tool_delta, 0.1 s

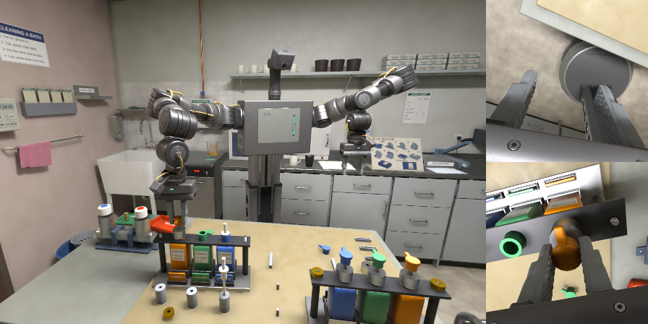R -195 345 648, 1 100 0, -100 1 6, 26. L 461 291 964, 0 100 0, -100 0 -2, 60. Base. Camera 553, 0 25 97, 100 0 0

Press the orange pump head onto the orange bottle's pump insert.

R500500505500500500474 L500500500 B500500500
